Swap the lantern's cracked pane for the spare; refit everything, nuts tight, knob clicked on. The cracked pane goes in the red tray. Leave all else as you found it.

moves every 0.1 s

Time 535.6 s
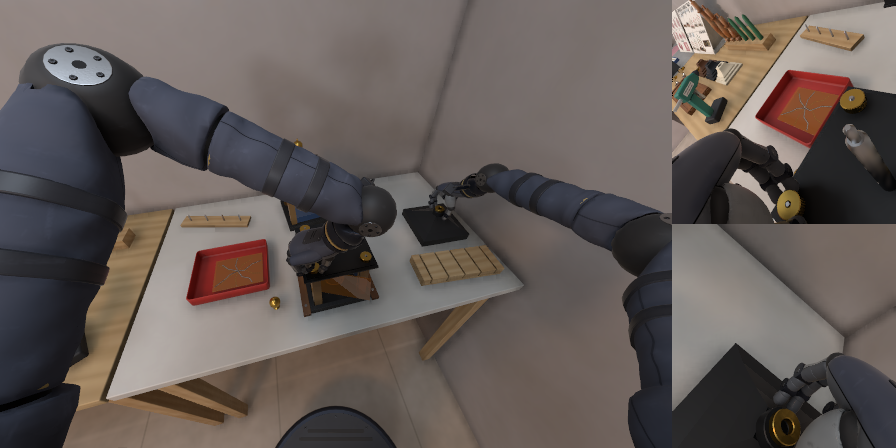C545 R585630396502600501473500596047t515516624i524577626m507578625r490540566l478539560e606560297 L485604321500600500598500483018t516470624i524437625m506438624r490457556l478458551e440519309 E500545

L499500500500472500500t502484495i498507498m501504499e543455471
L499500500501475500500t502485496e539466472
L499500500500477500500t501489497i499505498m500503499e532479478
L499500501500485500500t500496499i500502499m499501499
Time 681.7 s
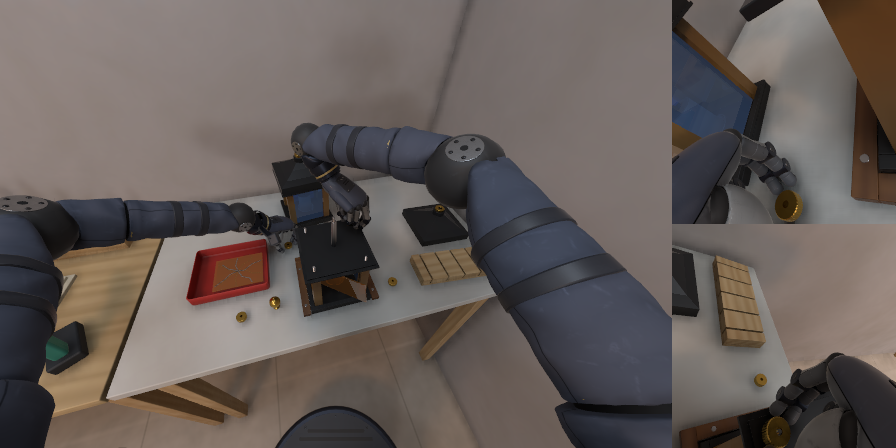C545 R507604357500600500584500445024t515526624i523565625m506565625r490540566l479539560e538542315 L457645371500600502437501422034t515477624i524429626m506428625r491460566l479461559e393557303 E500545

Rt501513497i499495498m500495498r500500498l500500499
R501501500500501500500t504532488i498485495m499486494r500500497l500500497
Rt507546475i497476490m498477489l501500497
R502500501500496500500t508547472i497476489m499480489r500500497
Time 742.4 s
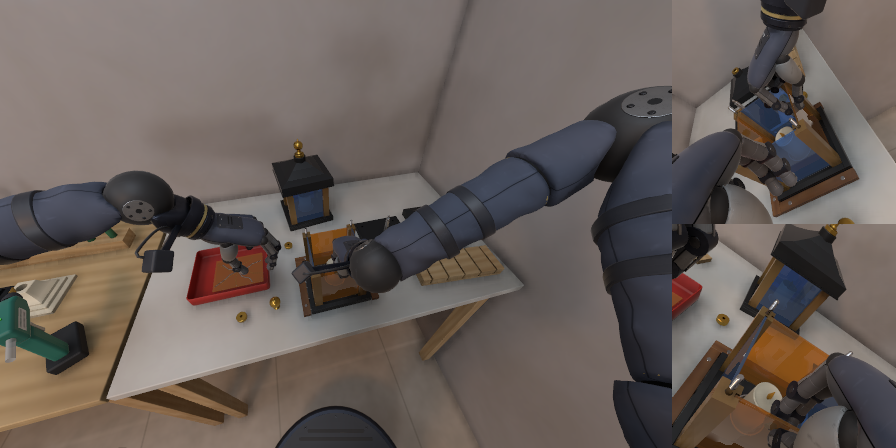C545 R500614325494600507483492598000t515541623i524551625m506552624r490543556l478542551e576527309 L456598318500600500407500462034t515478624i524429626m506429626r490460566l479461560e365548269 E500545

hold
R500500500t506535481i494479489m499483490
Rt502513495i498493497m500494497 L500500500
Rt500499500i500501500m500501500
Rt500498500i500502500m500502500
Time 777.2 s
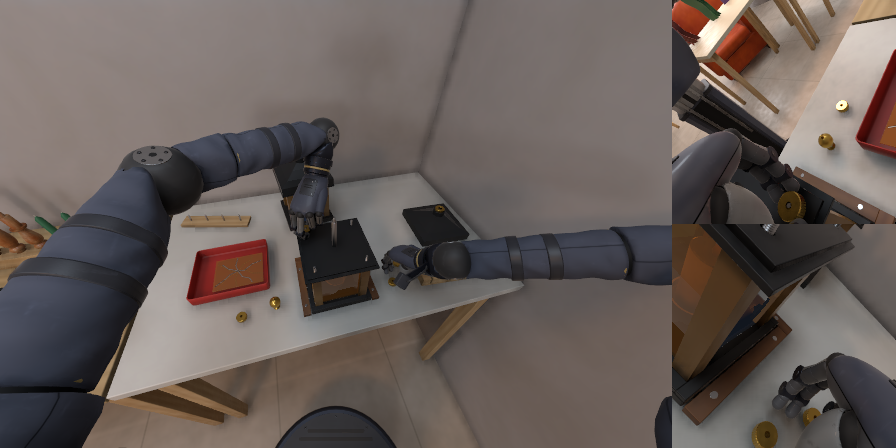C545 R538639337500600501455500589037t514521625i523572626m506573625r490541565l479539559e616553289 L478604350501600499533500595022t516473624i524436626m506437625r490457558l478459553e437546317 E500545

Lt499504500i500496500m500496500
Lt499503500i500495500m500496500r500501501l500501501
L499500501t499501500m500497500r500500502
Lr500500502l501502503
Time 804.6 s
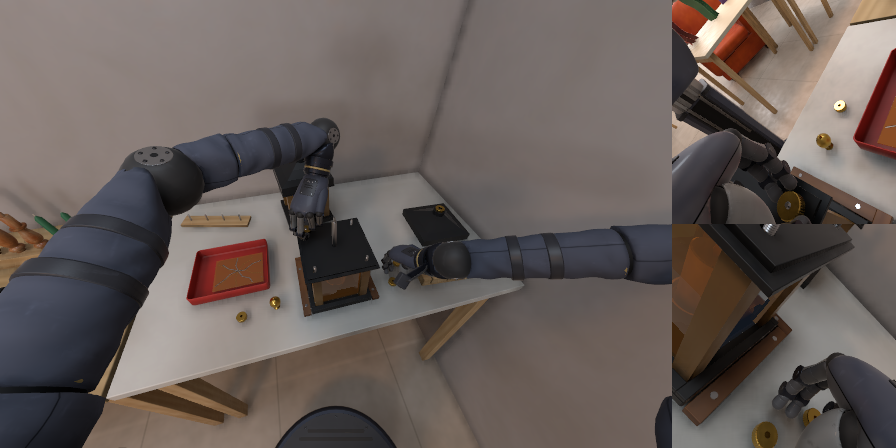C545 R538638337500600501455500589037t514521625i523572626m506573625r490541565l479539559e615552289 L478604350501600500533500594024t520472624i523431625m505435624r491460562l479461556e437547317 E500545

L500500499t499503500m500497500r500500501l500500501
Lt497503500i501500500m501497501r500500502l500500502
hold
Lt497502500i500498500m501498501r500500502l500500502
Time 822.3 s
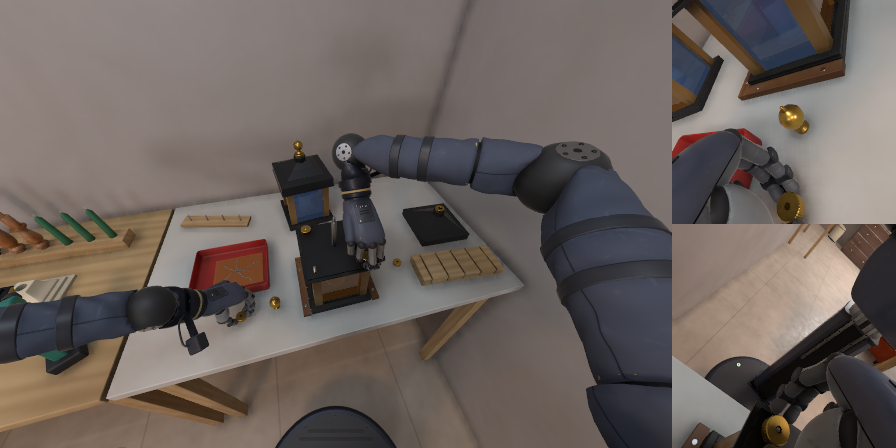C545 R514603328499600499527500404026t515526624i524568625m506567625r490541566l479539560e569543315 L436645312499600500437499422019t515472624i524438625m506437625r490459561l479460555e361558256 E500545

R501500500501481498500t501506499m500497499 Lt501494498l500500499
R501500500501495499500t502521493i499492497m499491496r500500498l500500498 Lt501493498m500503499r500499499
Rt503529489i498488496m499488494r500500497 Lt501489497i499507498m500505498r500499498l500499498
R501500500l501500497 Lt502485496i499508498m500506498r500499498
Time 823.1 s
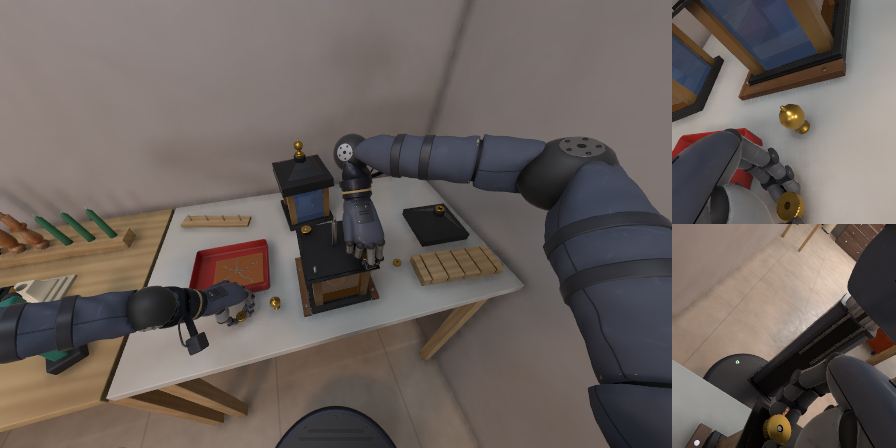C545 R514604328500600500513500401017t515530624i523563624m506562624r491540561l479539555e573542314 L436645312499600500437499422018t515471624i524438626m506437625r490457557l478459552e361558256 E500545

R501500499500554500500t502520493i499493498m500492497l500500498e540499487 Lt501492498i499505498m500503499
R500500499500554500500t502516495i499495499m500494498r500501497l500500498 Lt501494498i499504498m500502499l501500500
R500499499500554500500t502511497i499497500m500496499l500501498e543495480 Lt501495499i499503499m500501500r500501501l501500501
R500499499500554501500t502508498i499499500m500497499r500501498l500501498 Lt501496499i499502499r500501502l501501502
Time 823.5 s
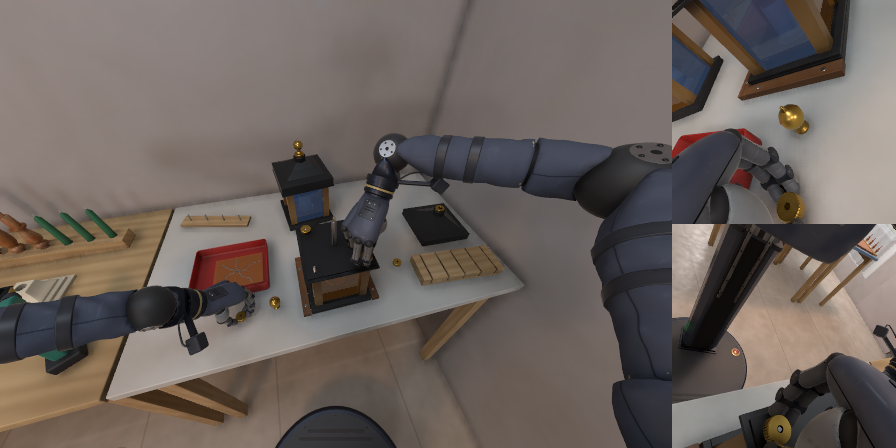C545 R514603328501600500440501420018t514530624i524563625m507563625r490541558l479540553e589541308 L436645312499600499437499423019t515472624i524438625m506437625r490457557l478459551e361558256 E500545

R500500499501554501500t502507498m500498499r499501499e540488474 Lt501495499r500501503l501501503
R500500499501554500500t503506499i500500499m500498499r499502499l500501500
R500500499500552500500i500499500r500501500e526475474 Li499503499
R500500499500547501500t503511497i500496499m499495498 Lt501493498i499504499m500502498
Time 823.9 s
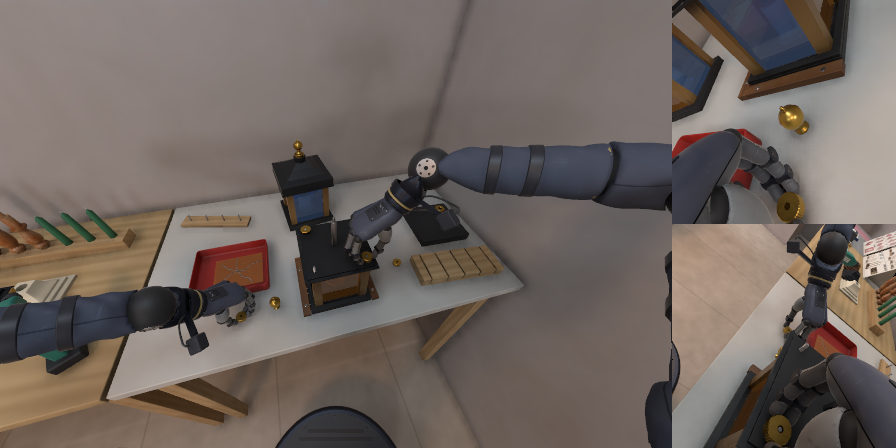C545 R514604328502600500401502484020t514529624i523564625m507563625r490542557l478541552e603534297 L436645312499600500437499423020t515472624i524438625m506437626r490458560l479460554e360558256 E500545

R500499499500541501500t504518494i499493498m499492497e503460481 Lt501492498i499505499m500503498r500500499l500500499
R500499499500531501500t504519494i499492498m499491497 Lt502491498r500499498l500499498
R499499499501521501500m500491497r500501499l500500499 Lt502486497i499508498m500506499
R499499499501516501500t503519494i499491497 Lt502484495i499509497m499507497r500499498l500499498
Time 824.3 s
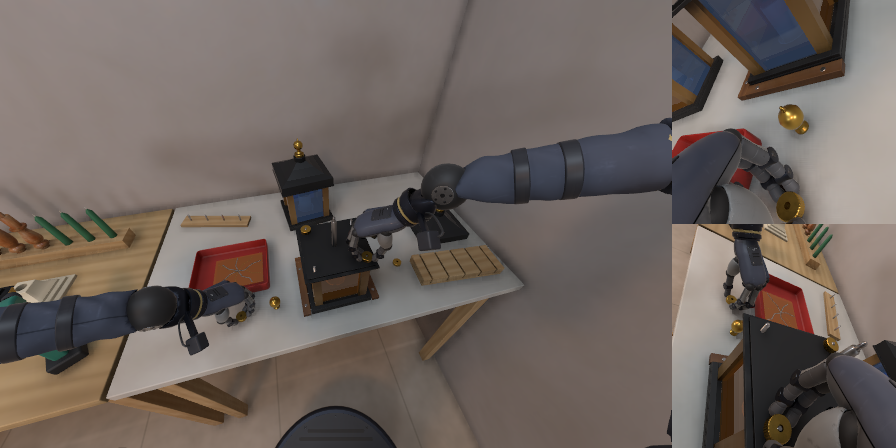C545 R514603328501600500405501530018t515530624i524563625m506563625r490542557l478541552e602520292 L436645312499600499437499423019t516471624i524438625m507437625r490458558l479459553e361558256 E500545

R499499499500515500500i499492497 Lt501485496m499507498
R499500500500515500500t503516495i499493498m500492497 Lt501488497i499507498m500505498r499500498
R499500499500515500500t503515496i498494498m500493497e467462493 Lt501491498i499505499m500503499
R499499499500515500500t503514497i499495499m499494498e476474494 Lt501494499i499504499m500502500
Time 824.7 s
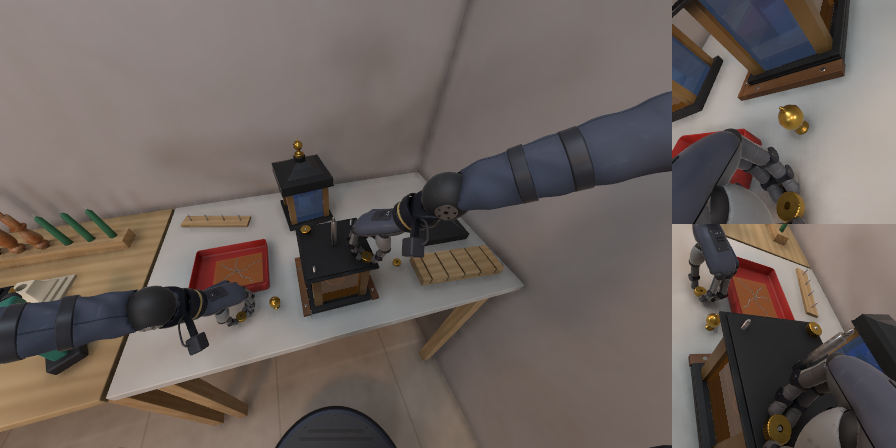C545 R514603328500600500413500550018t515530624i524563625m507563625r490543556l478541551e591506289 L436645312499600500437499422018t515471624i524438625m506437625r490457556l478458551e361558256 E500545

R499500498499518500500t503513497e500499500 Lt501496499i499504499m500501500r500500501l500500501
R500500499500522500500t504513497i499496499e520523506 Li499503499r500501502l501501502
R500500500501524500500t504509497i499497499m500496498l500501500e524532510 Lt500497499m500501499r500501503l501501503
R500500500501525500500t504507498i499498499m501497499 Lr500501503l501501503
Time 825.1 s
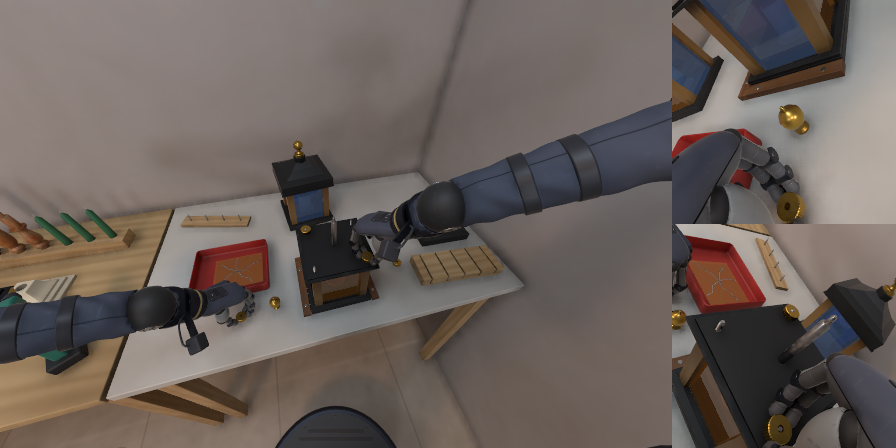C545 R514603328501600500432500573018t515530624i524564625m506563625r490543556l478542551e595511291 L436645312499600500437499423020t515472624i524438625m506437625r490458558l479459553e360558256 E500545

R499500499500531500500t503505499i500498500m501498500r500500501l501500501 Li500502500r500501503
R499500500500542500500t502507498i499496499m500496499r500499501e479503516 Lt501493499i499504499m500502500
R499500500500550500500t502513496i499493498m500493497 Lt501489498i499506499m500504499r500500499l500500499
R499500500500553500500t502515496e452493521 Li499506498r500499497l500499498
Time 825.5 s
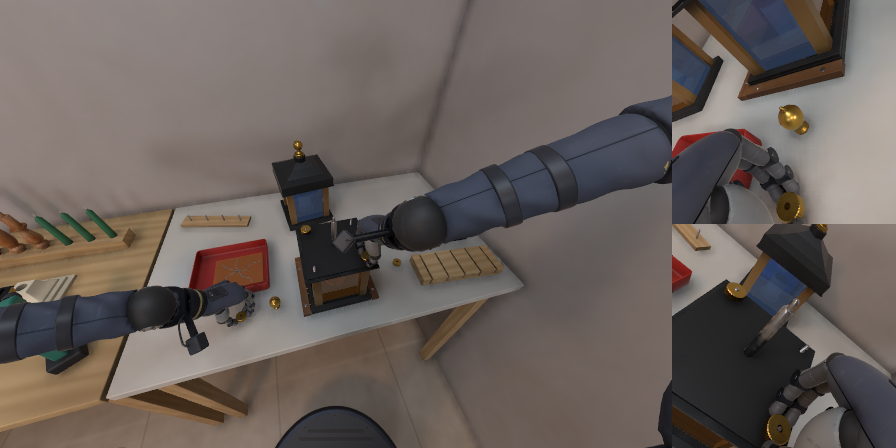C545 R514603328500600500483500598019t516530624i523564625m506563625r490542557l479541552e588514297 L436645312499600500437499423019t515471624i524438626m506437626r490459561l479460555e360558256 E500545

R499500500500553500500t501514496i499494498r499501499l500500499 Lt501492498i499505498m500503499
R499500500500553499500e448497517 Lt500494498i499504498m500502499l500499498
R499500500500553499500t502515496e455506517 Lt500496499i499503499m500501499l501500500
R500499500500554499500e466519518 Lt500496499r500500501l501501501
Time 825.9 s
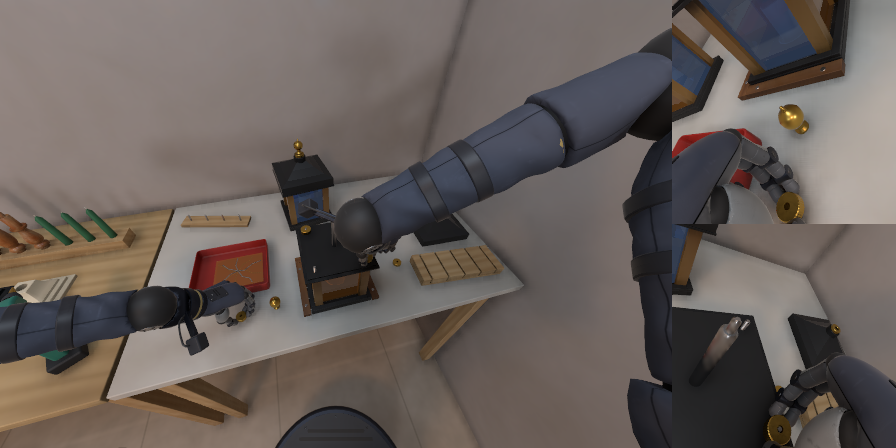C545 R514604328500600500556500583018t515530624i523563625m507563625r490543556l478542551e569514305 L436645312499600500437499422019t515472624i524438625m506437625r490458558l478459553e361559256 E500545

R500500500500554500500m499493497 Lt501494499i500504499m500502499r500500502l501501502
R500500500500553500500 Lt501491498i499505499m500503499r500500501l500500501
R500499500499548500500t503514496m499493498e480510507 Lt501490498i499506499m500504499r500499498l500499499
R500500500499540500500m500494498e481499501 Ll500499498
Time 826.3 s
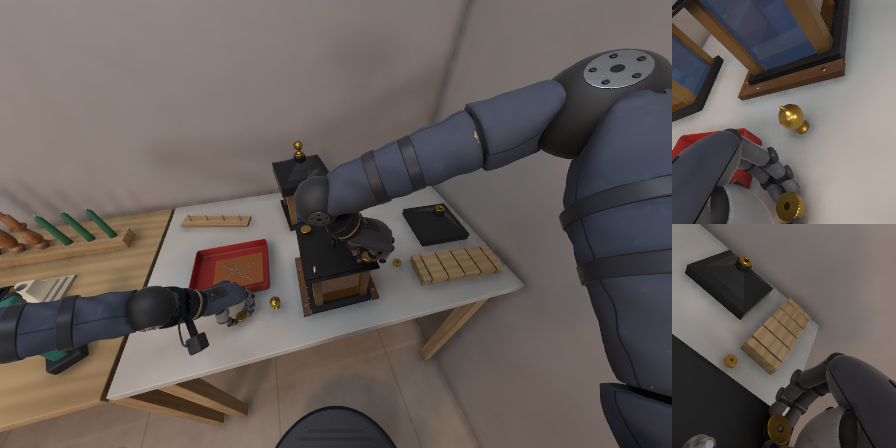C545 R514603328500600501596500529018t515530624i523564625m506563625r490543556l478541551e559521310 L436645312499600500437499422019t515471624i524438625m506437625r490458560l479459554e361558256 E500545

R501500499499533499500t502513496e467472486 Lt501492498i499505498m500503499r500499497
R501499500500528500500t501509498i499496499m500496499e458460477 Lt501494498i500504498m500502499r500500499
R500499500500518500500t500503499i500499500m500499500e472474483 Lt501495499i500503499m500501500r500500501
R500500500t500499500i500501500m500501500 Lt501496499r500501502l501501502
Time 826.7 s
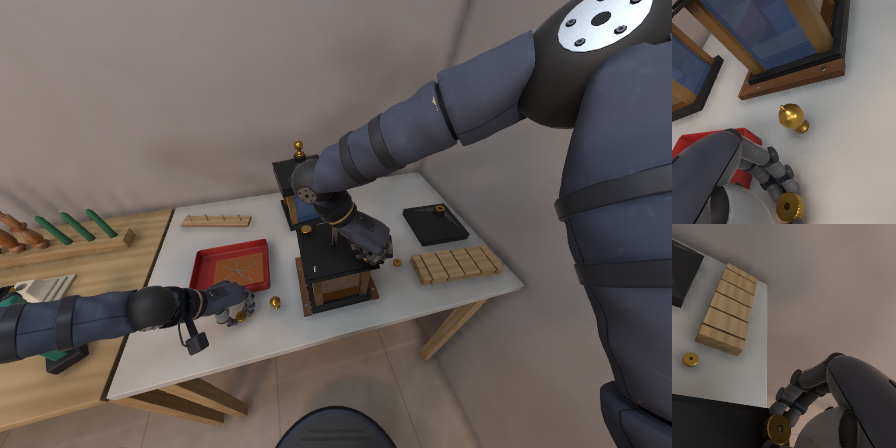C545 R514603328501600501598499482019t516530624i523564625m506563625r490543556l478542551e546510304 L436645312499600500437499422019t515472624i524438625m506437625r490458557l478459552e361558256 E500545

Rt500498500i500502500m500502500 Lt501492498i499504499m500502499
Rt500497500i500503500m500503500 Lt501491498i499505499m500503499l501500500
Rt500496500i500504500m500505500 Lt501492498i499504499r500499499l500499499
R500500500i500502500
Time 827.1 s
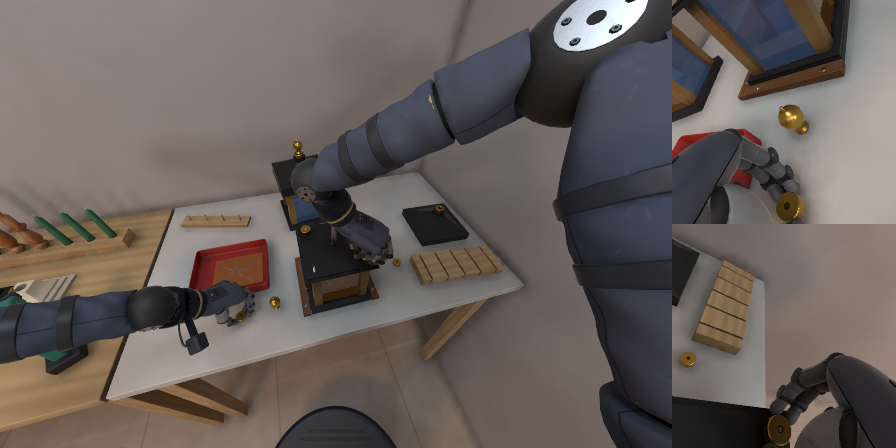C545 R514603328500600500598500481026t516526624i524567625m506566625r490543556l478542551e545510304 L436645312499600500437499423019t515471624i524438626m506437625r490458559l479459553e361558256 E500545

Ri500501500m500503500r500499502l500499502 Lt501494499m500502499
R501500500500495500500i500501500r500498506l501497503 Lt501495499l500501500
R501500500500476500500r500499503l501498505e515504504 Li499504499r500501501l500501501
R500500500500457500500r501497504e529509508 Li499503499m500501500
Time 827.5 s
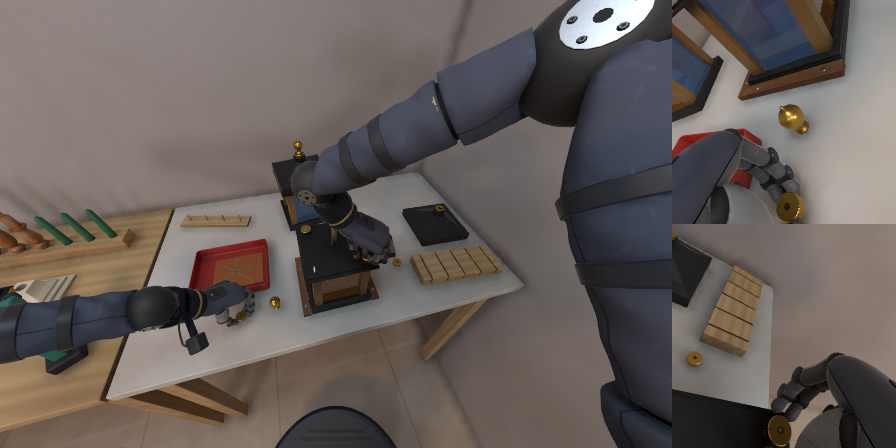C545 R514604328501600500600499496030t515524624i524569625m506569625r490541561l479539554e548510304 L436645312499600500437499423019t515472624i524438626m506437625r490458558l478459553e361558256 E500545

R500500499500449500500r500498504l500500502e537514509
R501500500500448500500l500500502e541518508 Lr500500501
R500500500500448501500r500500502e544516504
R500500500501448501500r500501502l501500502 Lm500502499
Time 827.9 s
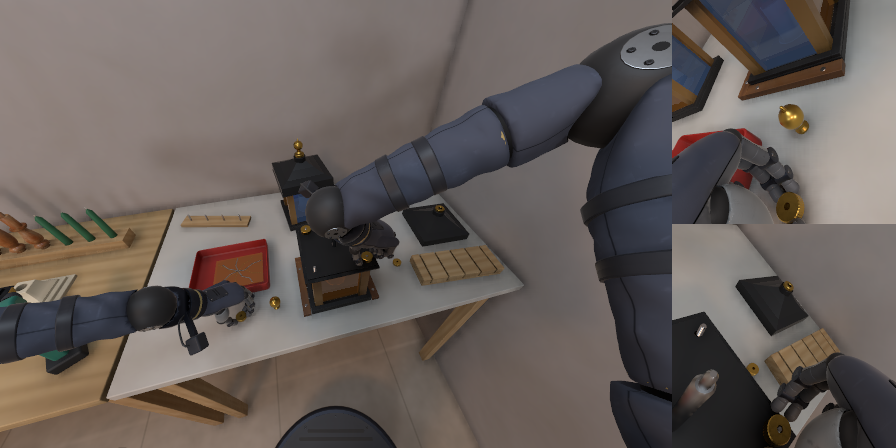C545 R514604328500600499575500566030t515524624i524569625m506569625r490539564l478539557e565517307 L436645312499600500437499422019t515472624i524438625m506437625r490458560l478460554e361558256 E500545

R500500500501447501500
R500500500500447500500l500500502
R500500500500447500500l500500501e549502482 Lt500493499i500504499r500500499
R501500500500448500500 Lm500502499
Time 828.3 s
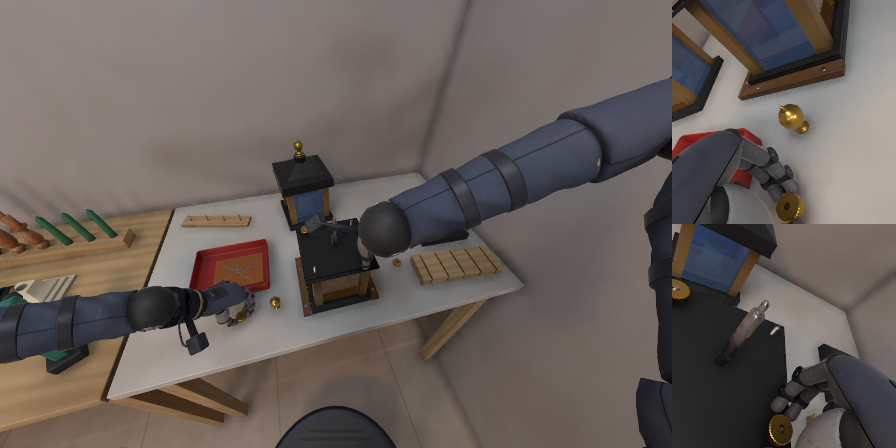C545 R514604328501600500507500600030t515524624i524569625m506569625r490540566l478539559e584518302 L436645312499600500437499423019t515472624i524438625m506437625r490458560l478460554e361559256 E500545

R501499500500448500500e548506476 Lt501492498l500500499
R501500500500450501500 Lt501494499i499504499
R500500501500457501500e526500481 Lt501495499m500501500l501500500
R500500501500465501500 Lt501496499i499503499r500500501l501500501
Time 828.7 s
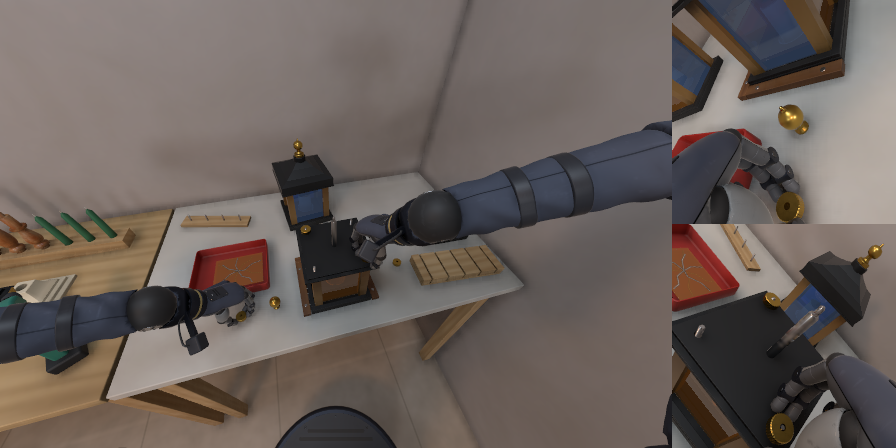C545 R514604328501600500440501580030t515524624i524569625m506569625r490540566l479539559e599519293 L436645312499600500437499423019t515472625i524438625m506437625r490458559l478460553e360558256 E500545

R500499501499470501500 Lt501497499r500500502l501500502
R500499501500472501500e504497495 Li499502499
R500499502501473500500e510515501 Lr500501502l500501502
R500500502500474500500e518535505 Lt501494498i499504499m500502499
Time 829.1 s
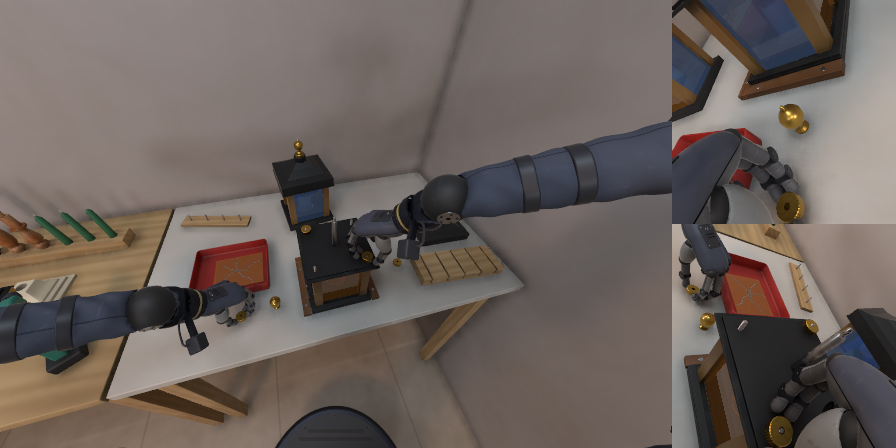C545 R514603328501600501412500548030t515524624i524569625m506569625r490540566l479539559e603520291 L436645312499600500437499422020t515472624i523437625m506437625r490459561l479460555e361558256 E500545

R501501501500474500500e517542506 Lt501490498i499506499m500504499r500500499l500500499
R501500500500471500500 Lt501485496i499508498m500506498r500500497
R501500500500466500500 Lt501483495i499509497m500507497l501499498
R500500500500463500500 Lt501487497i499507498m500505498r500499497l501499498
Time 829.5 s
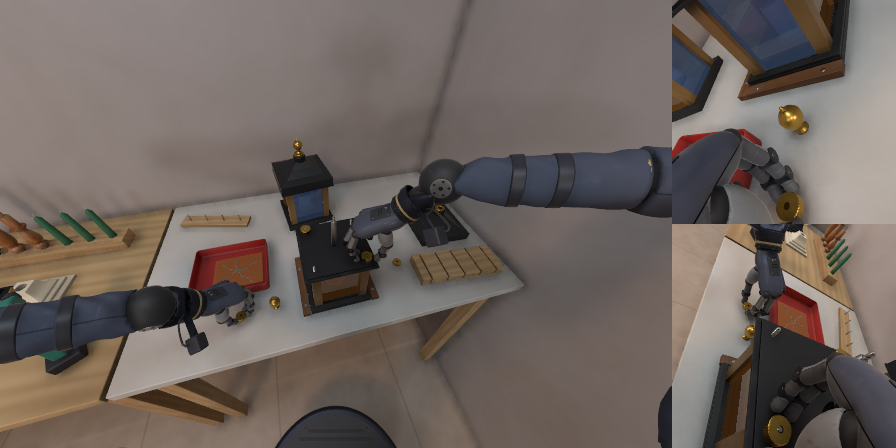C545 R514603328501600500401501514030t515524624i524569625m506569625r490540566l479539559e606536295 L436644312499600500437499423018t515471624i524438626m506437625r490459560l479460554e360558256 E500545

R500500500500458500500e486524518 Lt501490497i499506498m500504498l500499498
R499500500500452500500 Lt501493498i499504499m500503499r499499498
R499500500500448500500e467514526 Lt501495499i499503499m500501499r499499499
R499501500500447500500 Lt501495499r500500501
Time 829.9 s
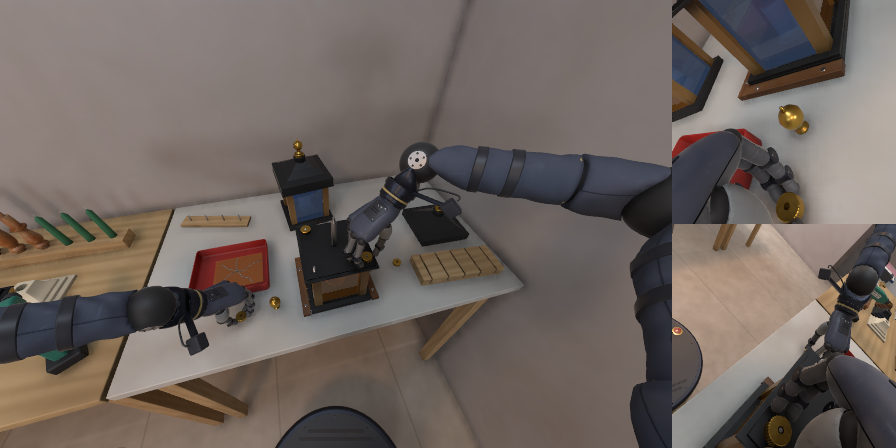C545 R514604328500600500418500443030t515524624i524569625m506569625r490540566l479539559e598545303 L436645312499600500437499422019t515471624i524438625m506437625r490458557l478459552e360558256 E500545

R499500500500446500500e457503524 Lt501494499m500502499l500500501
R500501500500446499500 Lt501492498i500505498m500503499
R500500500501447499500 Lt501489498i499506499m500504499
R500501500501447499500t500502500i500499500m500498500e459498514 Lr499499499l500500499
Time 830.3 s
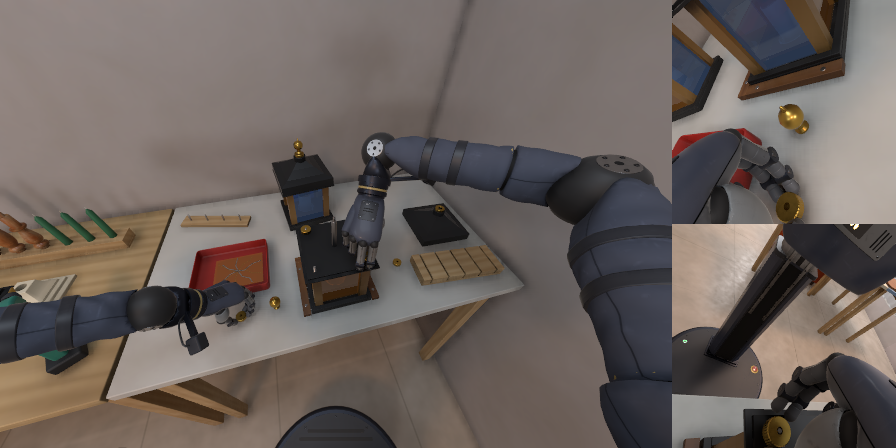C545 R514603328499600500482500402030t515524624i524569625m506569625r490540566l479539559e581547312 L436645312499600499437499423019t515471624i524438625m506437625r490458558l478459553e361558256 E500545

R500500501501447498500t500505500i500496500m500495500e461490510 Lt502489497i499506498r499499498
R500500501501448498500e461475506 Lt502491498i499505498m500503499l500499498
R500500501501462498500t499505500i500496500m500496500e473473501 Lt501494498i499504498m500502499r500500499l501500499
R501500500501483499500t500507498m500497498 Lt501496499i499503499r500500501l501500501
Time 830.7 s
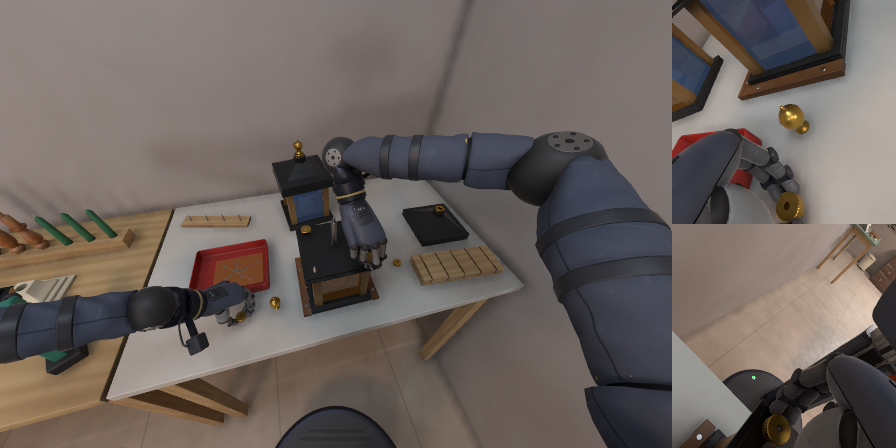C545 R514604328500600500549500413022t516528625i524566625m506564625r490540566l479539559e566540315 L436645312499600500437499423019t515471624i524438625m506437625r490457556l478458551e361558256 E500545

Rt501522493i499491497m500491496r500500498l500501498 Lr500501502l501501502
Rt503533486i498485495m500486493r500500497l501500497 Lt501493498i500505499r500501502
Rt504532486l501501497 Lt501489497i499506498m500504499
R501499500501516499500i498485495m499487495r500500497l501501498 Lt501488497r500499499l500500499
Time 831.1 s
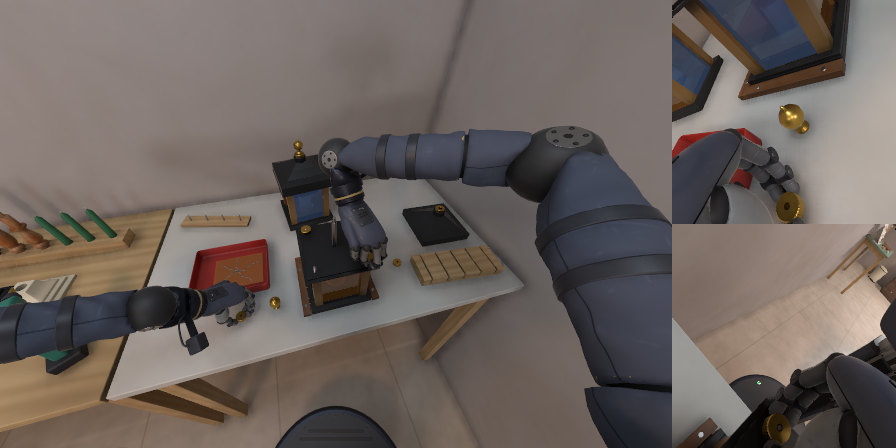C545 R514604328500600500552500414017t514531624i524564625m507562624r490540563l479539557e566539315 L436645312499600499437499423019t515471624i524438625m506437625r490458559l478459553e361558256 E500545

R502499500501537499500t505529488i498486495r500500497l501500498e518501497 Li499507498r500499498l500499498
R502500500500549500500t505526490i498487496m499489496l500500498 Lm500505498
R503499499500553500500t504522492i498490497m500492497r500500497l500500498e537499490 Lr500499498
R502499499500554500500t504516495i498493498m501495498l500500498
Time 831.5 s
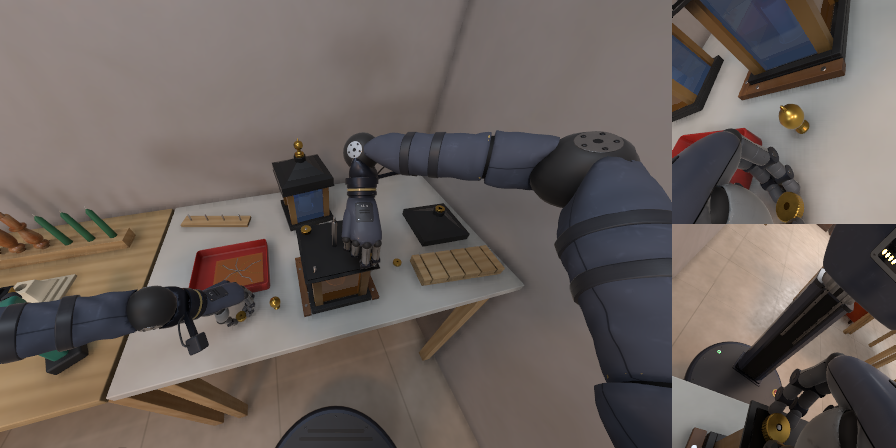C545 R514604328500600500492500400016t514531624i524564625m505561624r490540560l479540554e576540313 L436645312499600499437499422018t515471624i524438625m506437625r490457557l478458551e361558256 E500545

R502500499500554500500t504511497i498495499m501497499r500501497l500501498e543495483 Lt501491498i499505499m500504499
R502500498500554501500t504508498i499497499m500499500l500501498 Lm500503499
R502500498500554501500t503506499i499498500m500499500r500501498e542489476 Lt501492498i499504499
R501500498500554500500i500497499r500501499l500501499 Lt501494499m500502500r500500501
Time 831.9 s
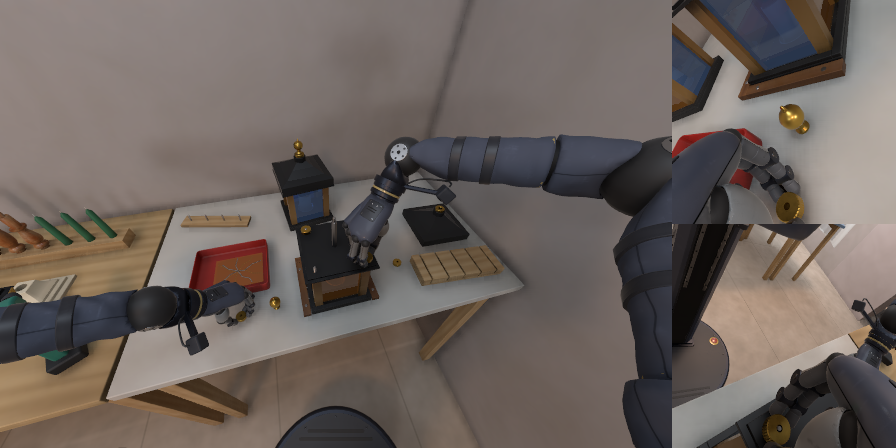C545 R514604328500600500425500434019t514529624i523564625m506562625r490541557l478541552e593537305 L436645312499600500437499423019t515471624i524438625m506437625r490457556l478458551e361558256 E500545

R501500498500554500500t504511497i499495499m500497499 Lt501495499i499503499m500501500r500501502l501501501
R501500498500552501500t504513496r499501499e523473474 Ll501501502
R500500498500550501500m500496499r499501499 Lt501496499i499502499r500501502l501501503
R500499498500542501500t505514496i499493498m500495498 Lr500501503
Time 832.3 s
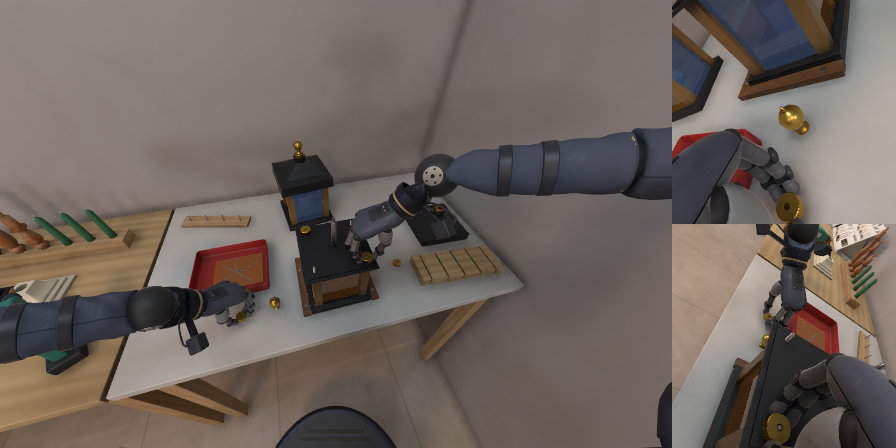C545 R514604329501600500400501504018t515530624i523565625m506562625r490542556l478542551e602526295 L436645312499600500437499422019t515472624i524438625m506437626r490458558l479459553e360558256 E500545

R499499498500528501500r500501499 Lt501497499r500501503l500501502
R499500498500518500500e481465492 Lt501494499i500504499m500502499
R498500498500514500500t504514496 Lt501490498i499505499m500504499r500500499
R499499498500513500500t504515496e475468493 Lt501487497i499507498m500505498r500499498l501499498
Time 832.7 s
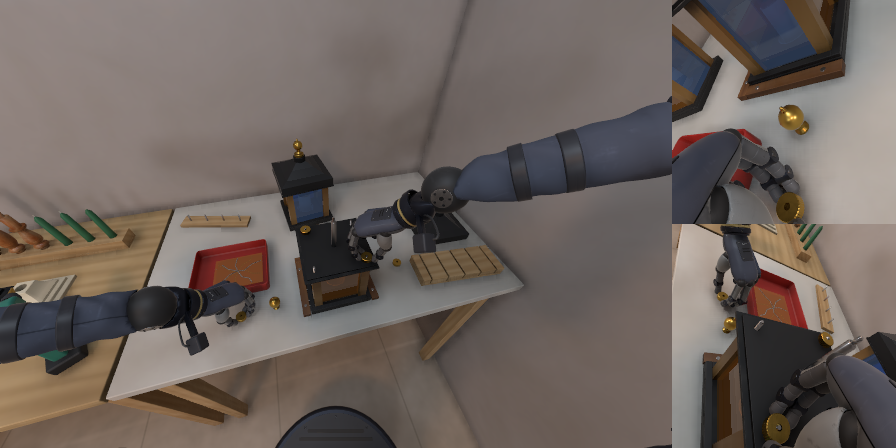C545 R514604329500600500406500535018t515530624i523564625m506561624r490543556l478542551e595511291 L436645312499600499437499423019t515472624i524438625m506437625r490459561l478460555e360558256 E500545

R499499498500513500500t504516495e478474494 Lr500499497
R499500498500514500500e485483495 Lt500492498i499505499m500503499l501499498
R499499498500514500500i499492497e492491497 Lt500495499i499504499m500502499l500499499
R499500497500515500500e501500500 Lt500496499i499503499m500501499
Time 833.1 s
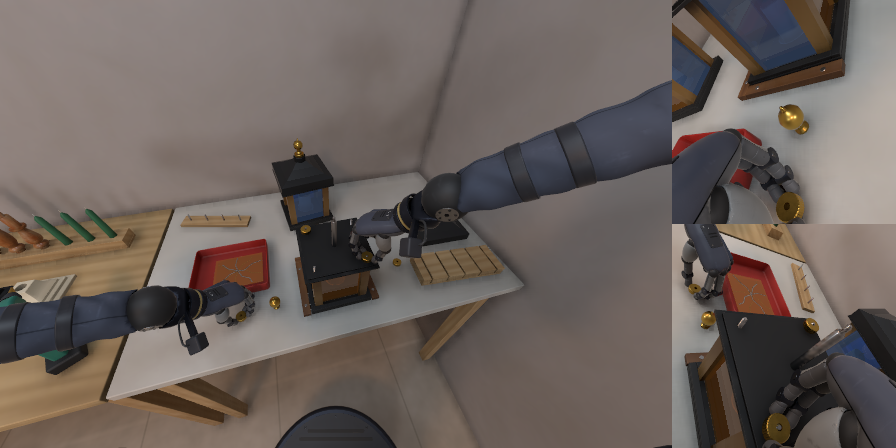C545 R515604329501600500415501553018t515530624i523565625m506562624r490543556l478542551e589504289 L436645312499600499437499423019t515471624i524438626m506437625r490458558l479459553e361558256 E500545

R498500497500519500500e516517505 Lr500500501l500500501
R498500498500524501500t504519494i498490497m500493497e525532508 Lm500501500r500501502l500501502
R499499498500526501500t505521493i498489497m500492497e518530510 Lt501494499m500502500
R498499499500530501500t505522493i498488497m500491497 Lt501492498i500504499m500503499e499502497
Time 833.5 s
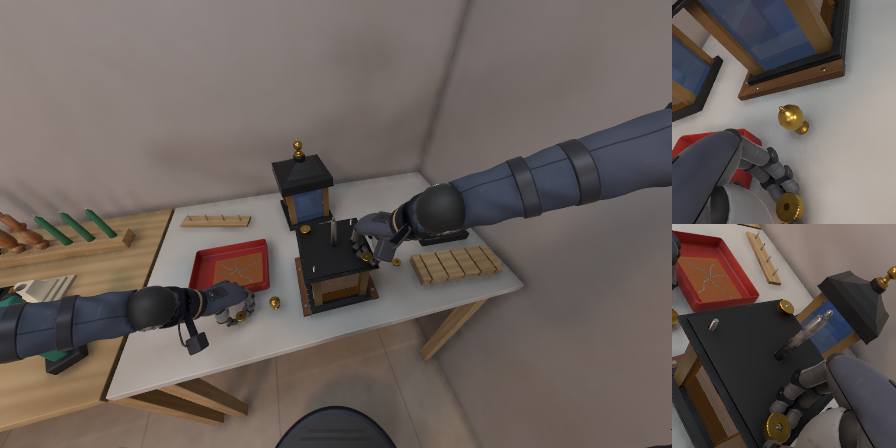C545 R514604328501600500432500574017t515531624i523564625m506561624r490543556l478542551e596513291 L436645312499600500437499423020t515472624i523438625m506437625r490458559l478459554e360558256 E500545

R497500499500540500500 Lr500499499l500500499
R497499499500549500500t504520493i499488496m500493497e466498520 Lt501493498
R497500499501552500500t503517494i499491497m500495498 Lt501494499
R498500500501553500500t503513496i499493498m500497499e448493520
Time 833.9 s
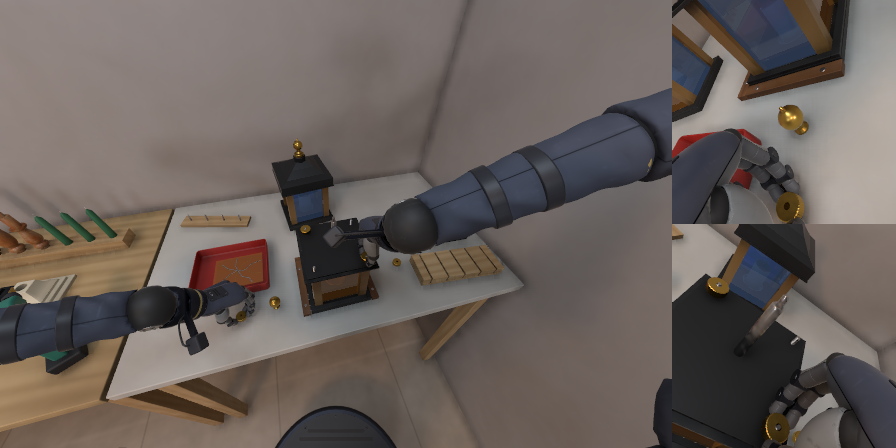C545 R514604328500600499487501599017t516531624i524564625m506561624r490543556l478542551e585514299 L436645312499600500437499423019t515471624i524438625m506437625r490458559l478460553e360559256 E500545

R498499500501554500500t503511497i499495498m500498499 Lt501493499
R498499501501554500500 Lm500502499
R498500501500553500500i499494498e463515518 Lt501494499
R499500501500553500500t504514496i499493498m500496498 Lt501495499i499503500m500501500r500501501l501500501
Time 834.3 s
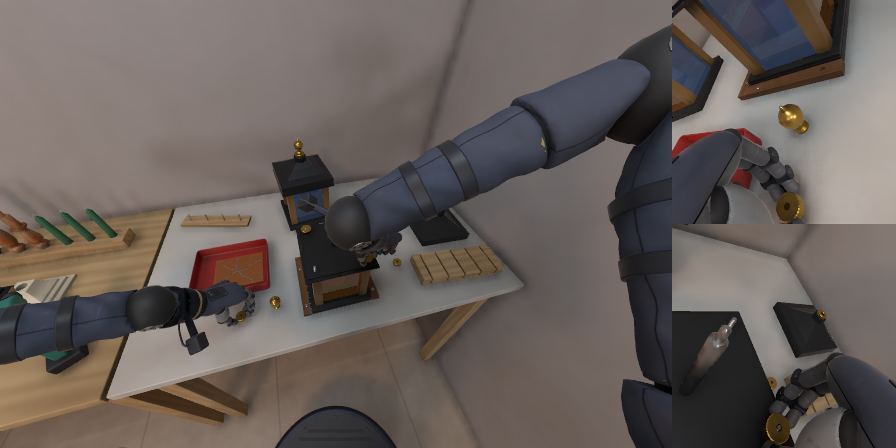C545 R514604328500600500567500574018t515530624i524564625m506562624r490543556l478542551e567516307 L436645312499600500437499422019t515472625i524438625m506437625r490458559l478460553e361559256 E500545

R499500502500554500500t504517495i499491498m500494498 Li499503499
R499499502501552500500t504520493i499490497m500493497 Lt501496499
R500499502501544500500e483506504 Lt501497499i499502499m500501500r500500501l500500501
R500500501500536500500t504518494m500494498e469477489 Lr500500502l500500502
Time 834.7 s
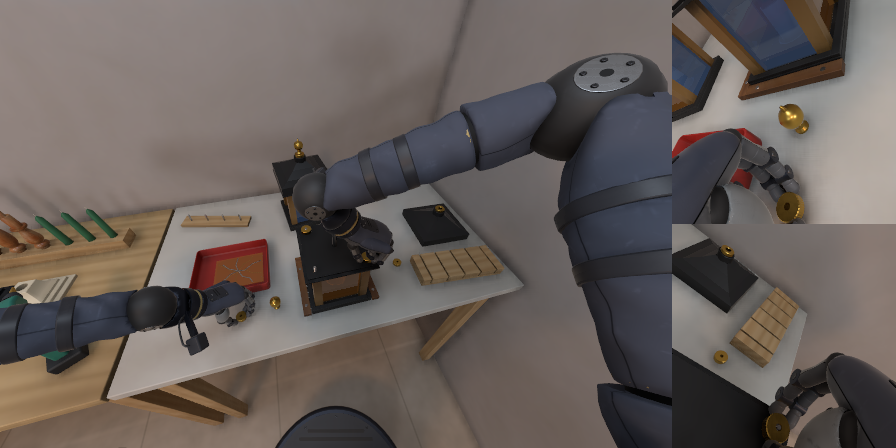C545 R514604328500600500599500512017t515530624i524564625m506561624r490543556l478542551e558521310 L436645312499600500437499423020t515472625i524438625m506436626r490459560l479460554e361559256 E500545

R500499502500532500500t504514496i498493498m500496499e456458477
R500499502501521500500t501506499i499498500m500499500e466469481 Lt500494499i500503499m500502499
R501500502501509500500t500499500i500501500m500501500 Lt500492498i500504499m500503499r499500499l500500499
Rt500498500i500501500m500502500 Lr499500498l500500498
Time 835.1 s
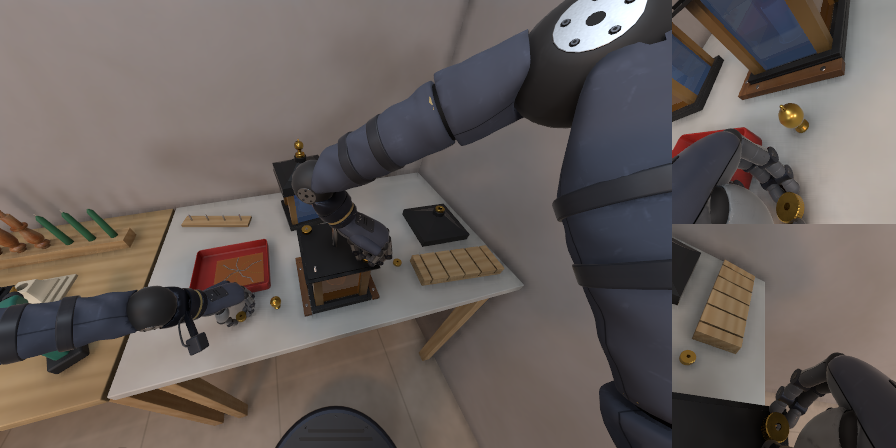C545 R514604328501600500598499482019t516530624i524565625m506562625r490543556l478542551e546510304 L436645312499600500437499422020t515472624i524438625m506437625r490459562l479460556e361559256 E500545

Rt500497500i500502500m500503500 Lm500503499r500500497
Rt500497500i500504500m500504500 Lt501494499r500499498l500499498
Ri500502500
Lt501495499l501500500
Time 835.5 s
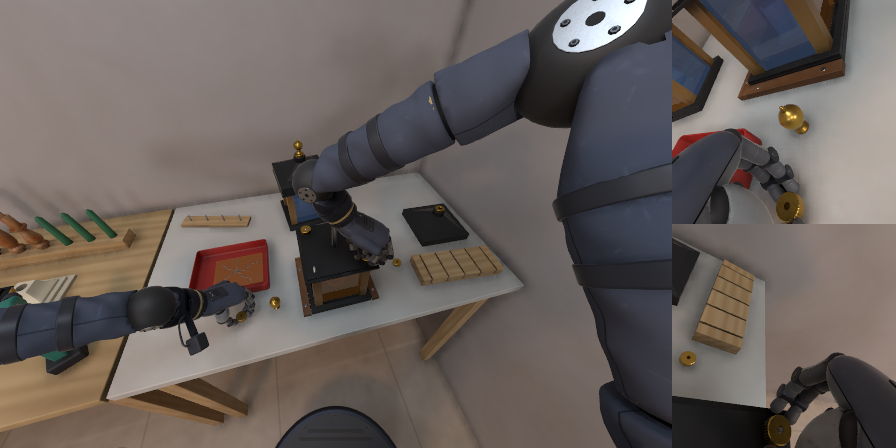C545 R514604328500600500598500481027t515526624i524568625m506566625r490543556l478542551e545510304 L436645312499600500437499423019t515471624i524438625m506437625r490458559l478459553e361559256 E500545

Rt500499500i500501500m500502500r500499504l501498502 Lm500502499
Rt500499500m500503500l500499503 Lt501495499i499503499r500501501
R500500500500498500500r500498507l501498506 Ll500500501
R500500500500480500500t500499500e514506505
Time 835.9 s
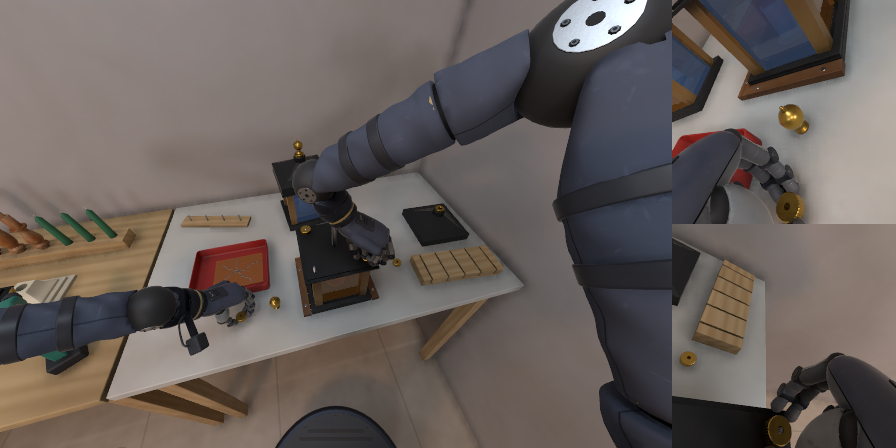C545 R514604328500600500598500482029t515525624i524569625m506569625r490541560l478540554e545510304 L436645312499600500437499423019t515472624i524438625m506437625r490459559l479459554e361559256 E500545

R500500500500460500500r500501503l500500503e529512509 Lr500500501
R501500500500450500500r500500502l500500502e534511507
R501500500500448500500r500500502l500500502e537512505
R500500499500447500500r500499502e543517505 Lt500494498
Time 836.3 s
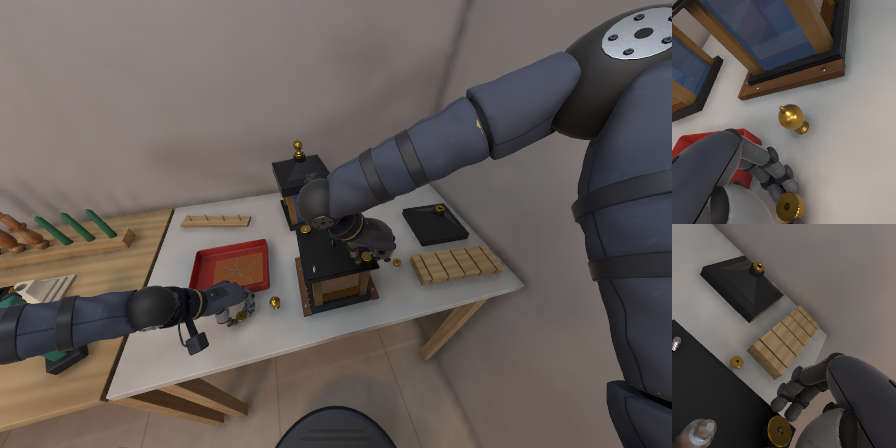C545 R514604328501600499589500547030t515524624i524569625m506569625r490541564l478539558e558514307 L436645312499600500437499423019t515472624i524438625m506437625r490459560l478459554e360559256 E500545

R499500500501447501500 Lr500500499
R500500500501448501500 Li499504499
R501499500500448500500e544497486 Lt501491498i499505499m500504499l500500499
R500499500500447500500 Lt501487497i499507498m500506498r500499498l500500498
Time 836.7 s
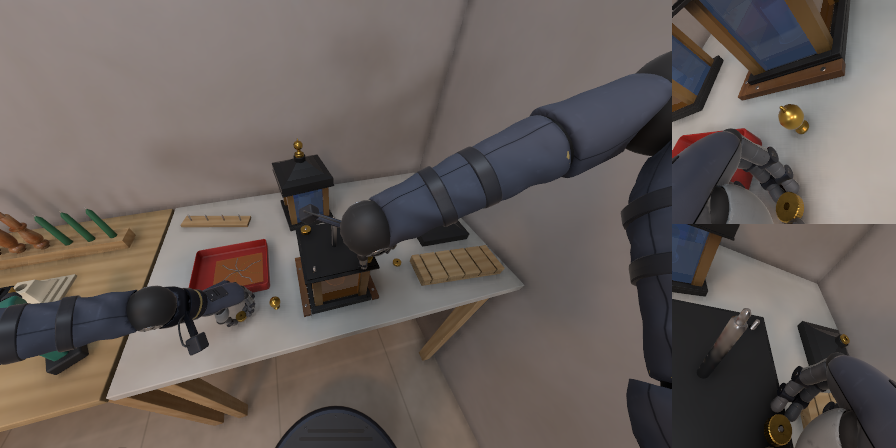C545 R514604328500600500530500595030t515524624i524569625m506569625r490540565l478539559e577517304 L436645312499600500437499423019t515471624i524438625m506437625r490459560l478459554e361559256 E500545

R500500500500447500500e551504479 Ll500499498
R501501500500448501500 Lt501488497r500499498l500499498
R501500500500449501500e542505476 Lt501490497i499506498m500504498r500499498
R501499500500456501500 Lt501492498i499505499m500503499
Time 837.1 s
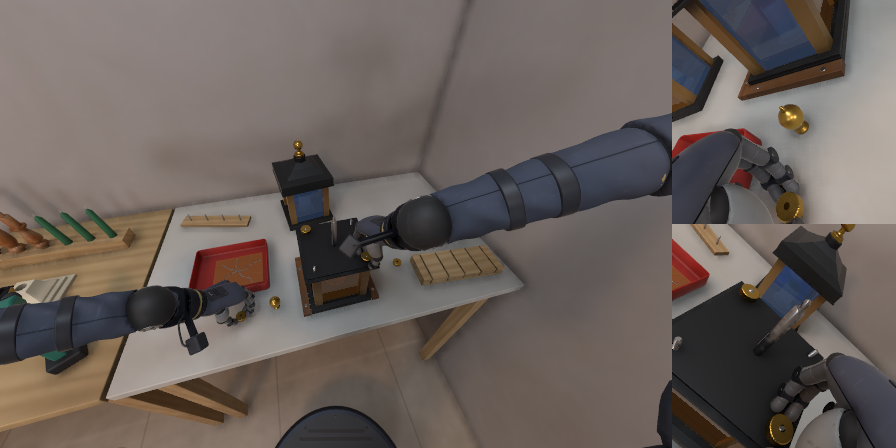C545 R514604328501600500455501589030t515524624i524569625m506569625r490540565l478539559e596519295 L436645312499600500437499423018t515471624i524438625m506437625r490457557l478458552e360559256 E500545

R500499501500464501500 Lt501493499i499504499
R500500501499469501500e504490491 Ll501500500
R500500502500471500500e501493495 Lt501494499r500500501
R500499502501473500500e508510499 Lt501495499i499503499m500502499r500501502l501501501
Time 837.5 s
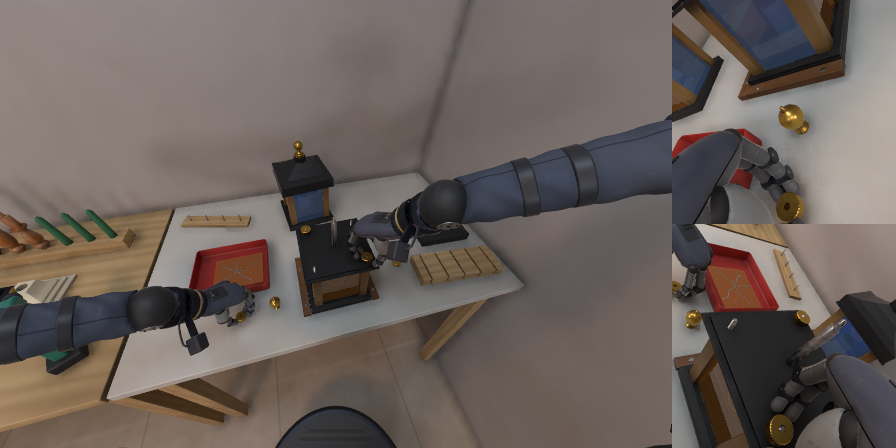C545 R514604328501600500418501558030t515524624i524569625m506569625r490540565l478539559e600517291 L436645312499600500437499423019t515472624i524438626m506437625r490457557l478458552e361559256 E500545

R500500501500475500500e518531503 Ll500501502
R501500501500475501500e519541505 Lr500501502
R501500500500473501500 Lt500496499i500502499m500501499r500501502l500501502
R501500500500468500500 Lt500497499m500501500r500501502l501501502
